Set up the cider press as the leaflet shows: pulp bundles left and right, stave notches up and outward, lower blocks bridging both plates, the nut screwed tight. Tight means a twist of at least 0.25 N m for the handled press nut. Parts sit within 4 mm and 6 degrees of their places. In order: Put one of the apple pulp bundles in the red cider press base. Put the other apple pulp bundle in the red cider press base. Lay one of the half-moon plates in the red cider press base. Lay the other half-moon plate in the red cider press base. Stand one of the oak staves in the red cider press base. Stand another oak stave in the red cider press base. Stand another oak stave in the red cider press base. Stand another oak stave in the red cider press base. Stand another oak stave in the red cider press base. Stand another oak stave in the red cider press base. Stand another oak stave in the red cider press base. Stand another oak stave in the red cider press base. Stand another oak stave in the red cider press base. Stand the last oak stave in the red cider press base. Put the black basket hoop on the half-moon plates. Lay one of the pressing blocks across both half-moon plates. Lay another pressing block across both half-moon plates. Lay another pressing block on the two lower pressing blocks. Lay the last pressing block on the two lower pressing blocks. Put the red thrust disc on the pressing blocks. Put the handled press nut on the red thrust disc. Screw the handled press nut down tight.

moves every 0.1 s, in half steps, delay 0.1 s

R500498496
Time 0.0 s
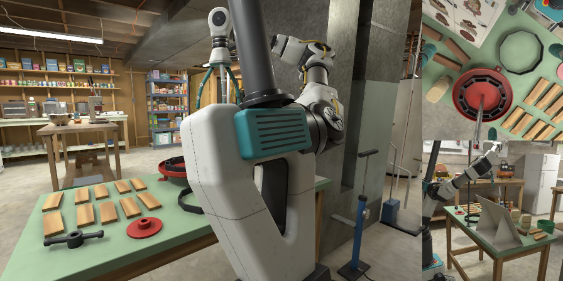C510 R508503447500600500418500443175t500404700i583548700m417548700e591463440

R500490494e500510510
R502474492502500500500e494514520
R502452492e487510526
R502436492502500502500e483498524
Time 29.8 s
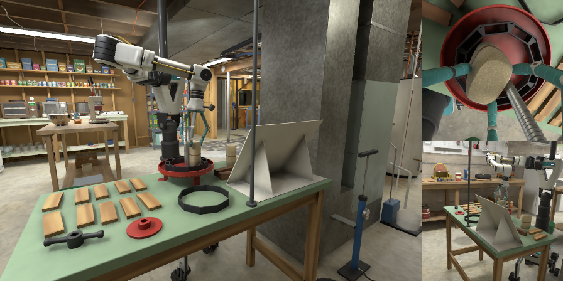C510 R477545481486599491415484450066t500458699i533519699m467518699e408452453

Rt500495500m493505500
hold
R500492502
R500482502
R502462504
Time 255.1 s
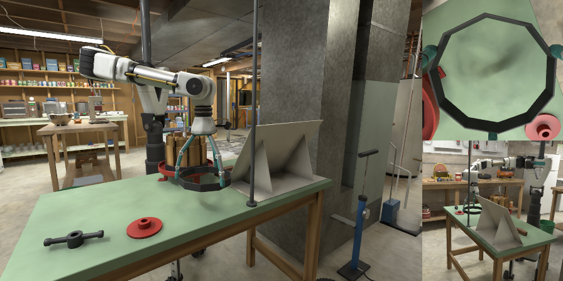C510 R494558420501600500457500410175t500407699i582548699m418547699e406465431

R513338542500514502500
R511346564500514502500
R506354580500516500500
R498364598500516500500
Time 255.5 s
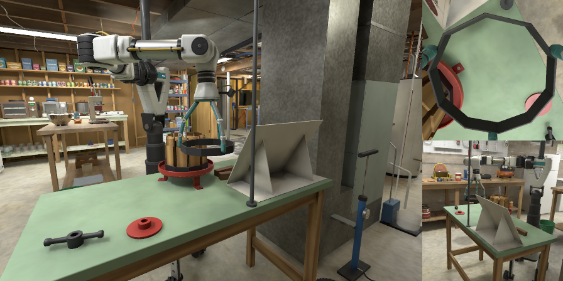C510 R496532426500600500450500413175t500407699i582548699m418547699e407456431

R487376612500516500500
R475390623500514502500e496466502
R461404629500514502500e492466502
R443422633502514502500m527485507e484470502
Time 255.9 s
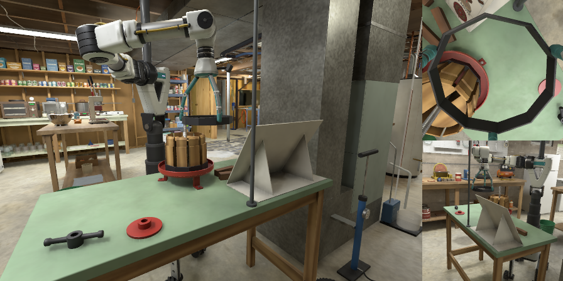C510 R495511443501600500442500418175t500407699i582548699m418547699e407450431

R425438632502514502500
R411464624502510502500
R403488610
R412520586502504502500
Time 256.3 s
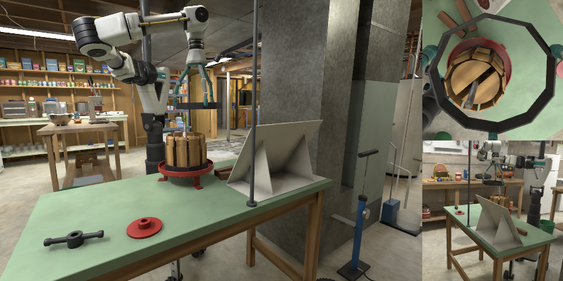C510 R484500464501600499436500423175t500407699i582548699m419548699e404446432

R431548558
R455572535
R478588517
R492594508
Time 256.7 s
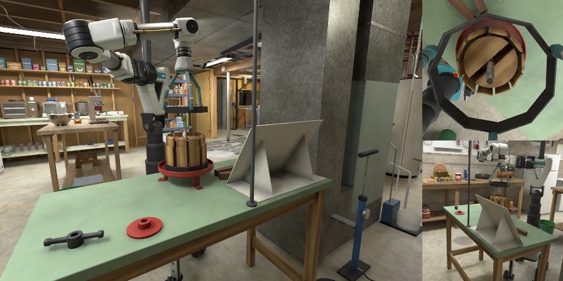C510 R472506475500600499435500424175t500407699i582548699m419548699e397449431

R496594504e482528498
R498582502e486522500
R498562502e486518500
R498538504e490510500
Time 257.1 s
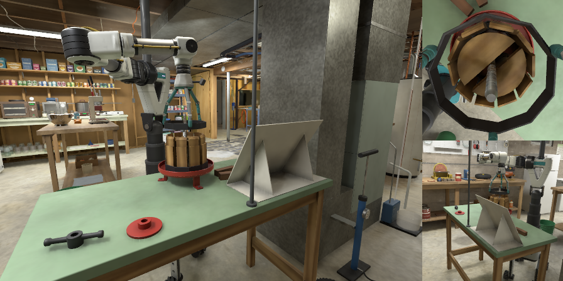C510 R471522476499600500435500424175t500407699i582548699m419548699e396454431

R498518504
hold
hold
hold
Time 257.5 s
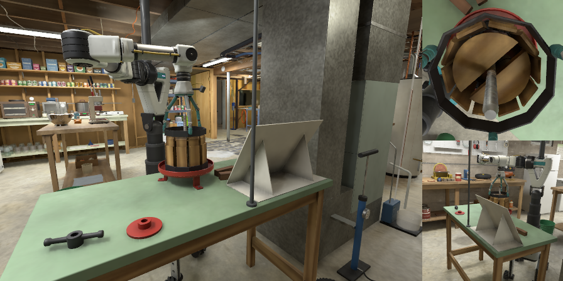C510 R471528476500600500435500424175t500407699i582548699m419548699e395455430

R500502506498500498500
R500508508
R500520510498500498500
R500528508498500498500
R500536506
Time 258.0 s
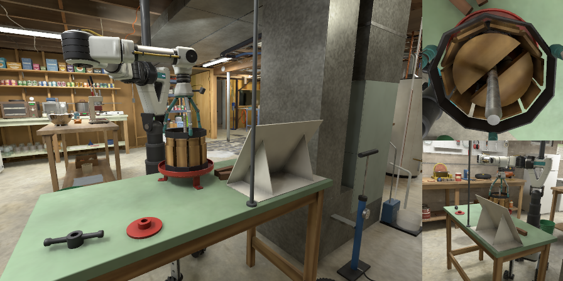C510 R471530476501600499435500424175t500407699i582548699m419548699e395455430

R498540504
R498534502
R498524502
R500512502
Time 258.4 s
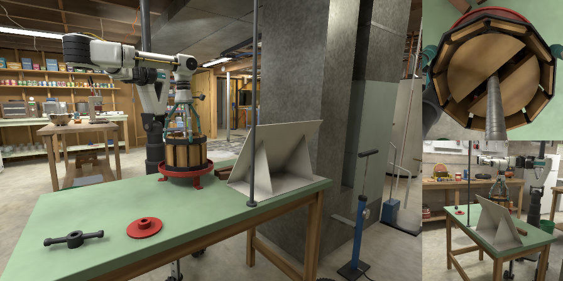C510 R471537477501600499435500424175t500407699i582548699m419548699e396457430

hold
hold
R500500504t500514504i480489506m520489506
Rt500505501i493496502m507496502
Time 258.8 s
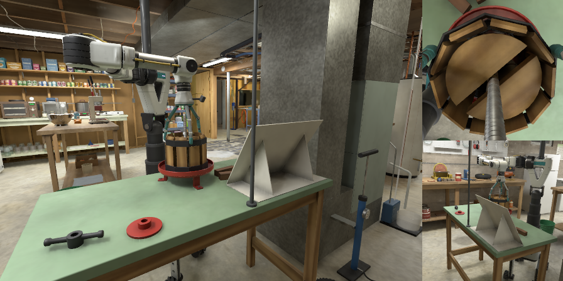C510 R471538477501600500435500424175t500407699i582548699m418548699e396458430

Rt500499500i501500500m499500500
Rt500499500i501500500m499500500
Rt500498501i501500501m499500501
Rt500498500i501501500m499501500
R498498502t500494498i504502498m496502498
Rt500491495i507504495m493504495
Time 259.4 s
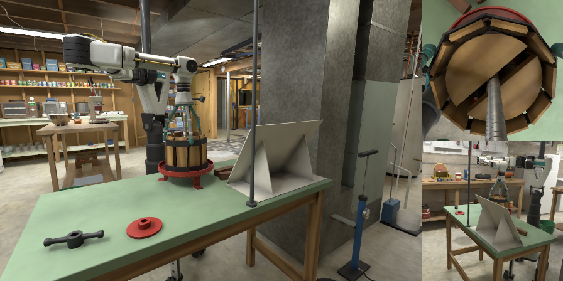C510 R471538477501600499435500424175t500404699i585550699m416549699e396458430

Rt500493496i505502496m495503496
Ri502501498m497501498
R500496504
R500486504
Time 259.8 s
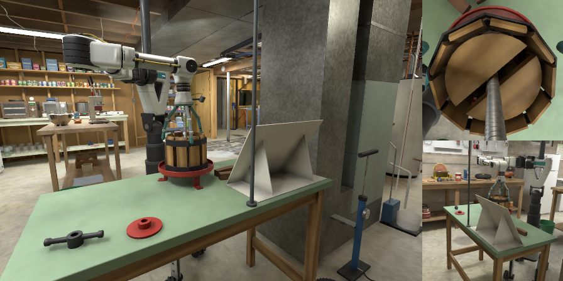C510 R471538476501600499435500424175t500396695i590552694m410552694e396458430

R500472504
R506444500500498500500
R514418496500494500500t500502501i499499501m502499501
R540400491500482500500t500508505i494497505m506496505
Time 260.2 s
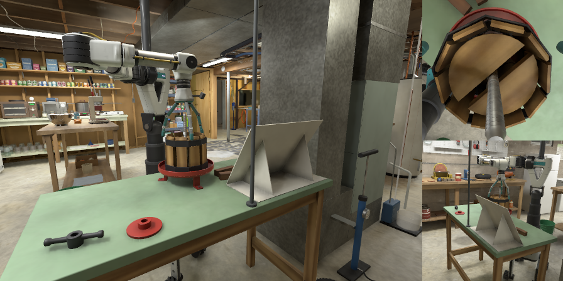C510 R471533476501600499435500424175t500396695i590552694m409552694e396457430

R566402486502468502500t500511505i491495505m509495505e550468501
R602424480502448502500t500511503i490494504m510494504e578472506
R626456481504432502500t500511500i490494501m511494501e600480512
R640496485504422500500t500512500i490494500m510494500e616496519
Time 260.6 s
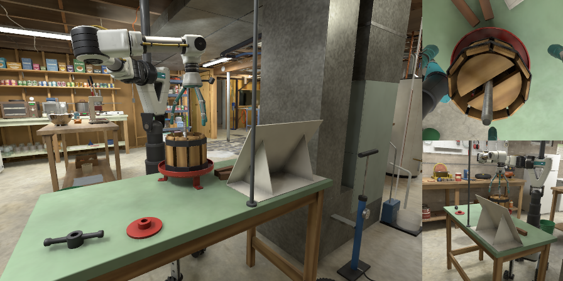C510 R483519473501600501452501412171t500409700i580546700m420546700e403452431

R642530493504418500500t500512500i490494500m509495500
R632566501504418498500t500512500i490494500m510494500
R618592509504420498500t500512500i490494500m510494500
R596616514504430496500t500512500i490494500m510494500
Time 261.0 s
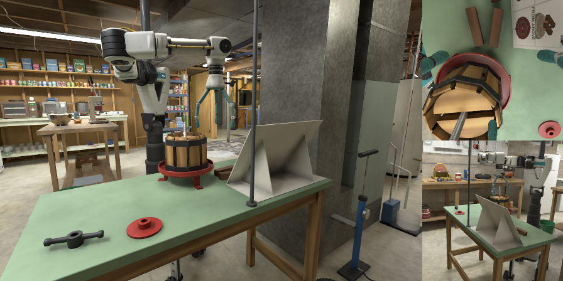C510 R506524472498600504496504400139t500425699i567538700m434538700e423453435

R576632516502444496500t500512500i490494500m510494500
R554646519502464496500t500512500i490494500m510494500
R538652519500480496500t500512500i490494500m510494500e539568523
R526650519t500512500i490494500m510494500e533566523
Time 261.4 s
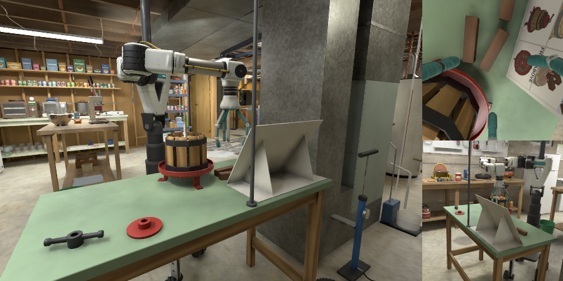C510 R519546475498600506527506404108t500441699i554531699m447531700e437462440

R516640516t500512500i490494500m510494500e526562521
R510614514t500512500i489494500m510494500
R504582510t500512500i489494500m511494500
R502544506t500505500i490494500m511494500
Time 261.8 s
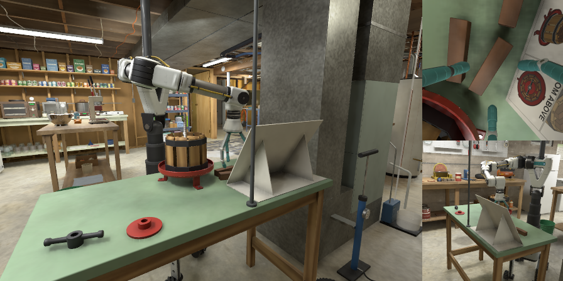C510 R522569477498600505529506404078t500457700i540523700m459523700e442472444

Rt500504500i496498500m505498500
R500504504t500501500m501500500
Rt500506499i494497499m505497499
Rt500501500i498499500m502499500
